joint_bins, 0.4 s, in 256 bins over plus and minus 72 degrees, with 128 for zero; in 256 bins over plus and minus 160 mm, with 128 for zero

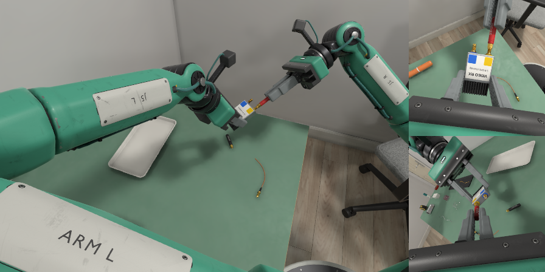R joints 45 5 -34 91 -91 84 168, 553 116 943, -26 88 -40, 84 0 -54, 8. L joints -52 124 38 118 -53 31 -43, 538 211 911, 19 -59 -78, -96 -28 -2, 43. Torso joints 541. Camera 130 360 1392, 60 -10 -79, -22 -97 -4

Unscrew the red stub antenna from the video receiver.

128 129 127 128 128 127 77 0 128 128 128 128 128 128 128 77 128
